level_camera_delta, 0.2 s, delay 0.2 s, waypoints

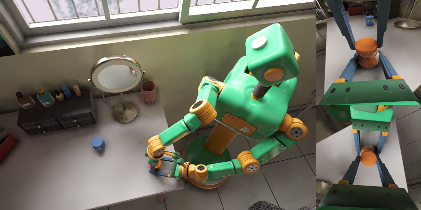R 10 924 273, -1 100 2, -28 1 -96, 49. L 6 974 276, -90 36 25, 26 0 96, 57. Camera 987, 2 85 53, 100 -3 0

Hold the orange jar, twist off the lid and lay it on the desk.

R462486513499520500489 L500501502500500500523
